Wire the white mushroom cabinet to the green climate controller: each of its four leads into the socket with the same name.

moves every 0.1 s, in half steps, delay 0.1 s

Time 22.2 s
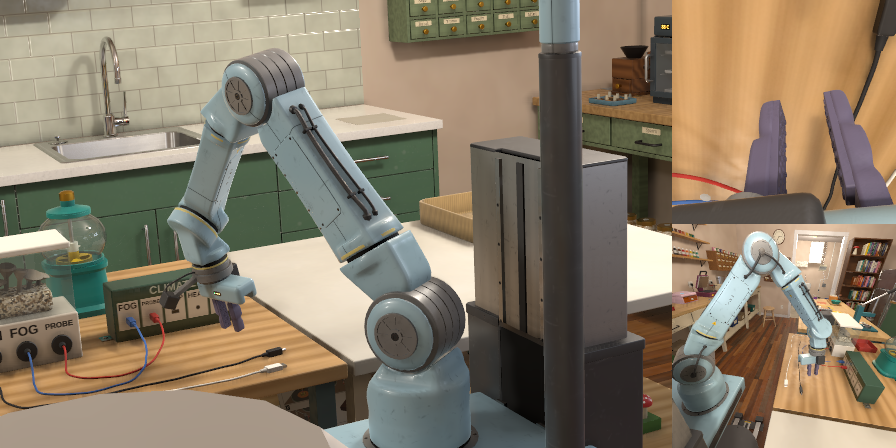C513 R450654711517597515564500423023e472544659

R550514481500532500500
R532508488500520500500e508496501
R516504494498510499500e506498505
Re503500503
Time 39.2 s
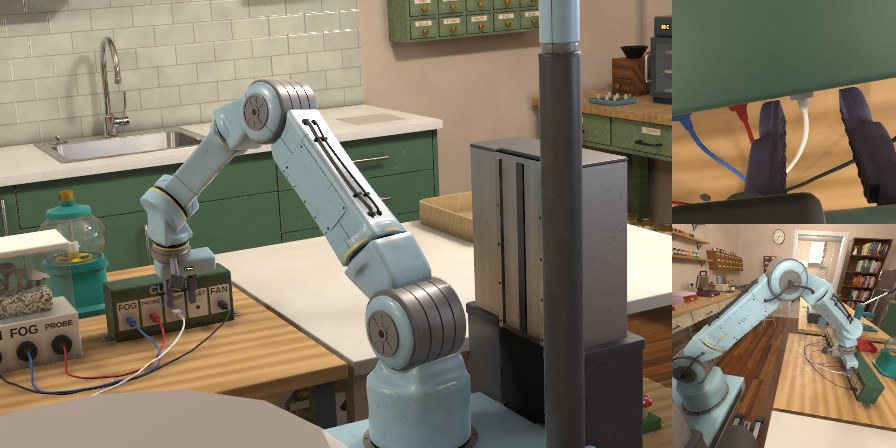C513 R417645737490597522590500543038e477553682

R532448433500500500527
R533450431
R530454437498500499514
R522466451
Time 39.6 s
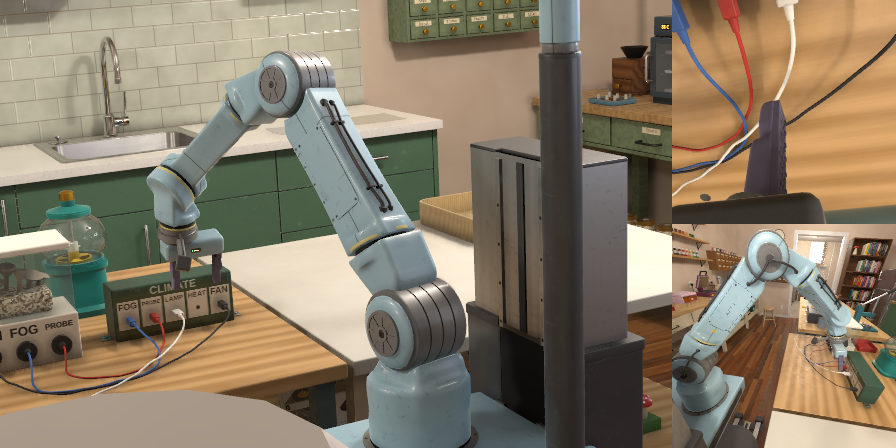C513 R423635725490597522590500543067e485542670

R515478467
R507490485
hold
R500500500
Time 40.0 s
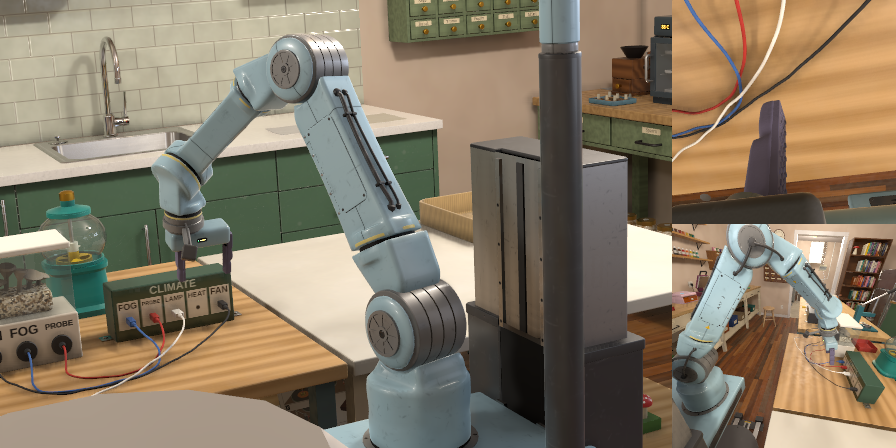C513 R426631718490597521590500543072e488539666

hold
hold
hold
hold
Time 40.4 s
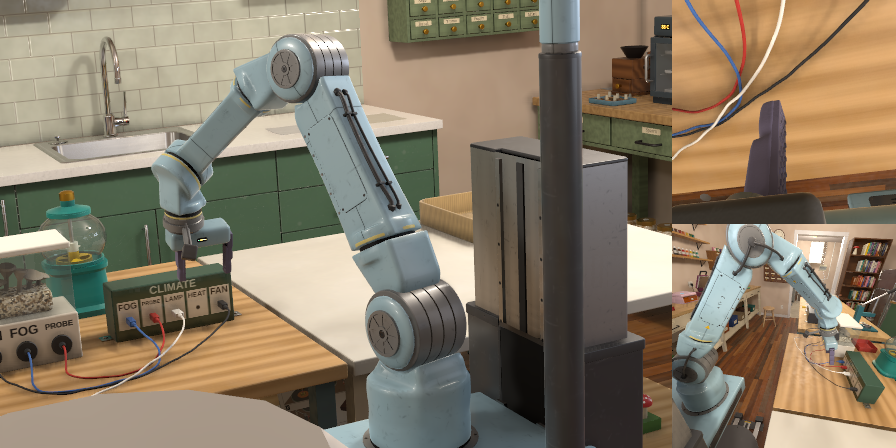C513 R426631718490597521590500543072e488539666

hold
hold
hold
hold
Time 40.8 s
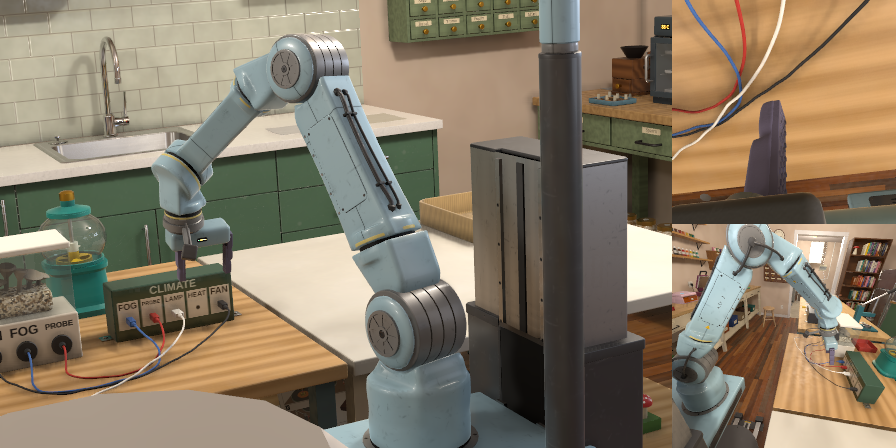C513 R426631718490597521590500543072e488539666

done
